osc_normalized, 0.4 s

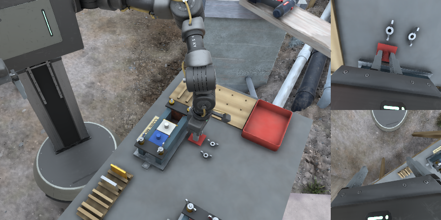R 361 -137 1138, 0 0 -100, 0 100 0, 110. L 598 397 870, 1 0 -100, 46 -89 0, 21. Base. Camera 1036 -24 1716, -54 35 -76, 53 85 1

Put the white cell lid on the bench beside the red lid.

[0.000, 0.000, 0.000, 0.000, 0.000, 0.000, -1.00, -0.002, -0.004, 0.029, 0.000, 0.000, 0.000, 0.38, 0.000, 0.000, 0.000]
